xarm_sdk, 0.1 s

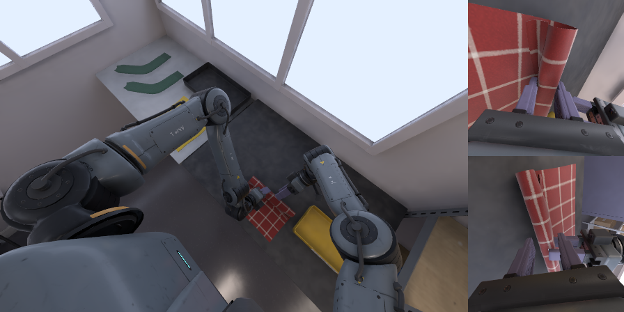R 435 -13 63, -64 15 -76, -77 -2 64, 42. L 394 40 32, 72 -16 -68, 69 1 73, 32. Base. Camera 200 42 796, 27 28 -92, 72 -69 0
right.set_servo_cartesian([434.7, -13.4, 62.9, 139.7, 7.4, -94.8])
right.set_gripper_position(377)
left.set_servo_cartesian([393.7, 39.7, 31.7, 132.9, 6.7, 83.9])
left.set_gripper_position(291)
base.move(0.0, 0.0, 0.0)

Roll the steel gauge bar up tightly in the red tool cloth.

right.set_servo_cartesian([423.8, 2.7, 49.9, 139.8, 7.5, -94.9])
left.set_servo_cartesian([395.2, 40.7, 34.2, 129.7, 6.3, 83.5])
left.set_gripper_position(201)
base.move(0.1, 0.0, 0.0)
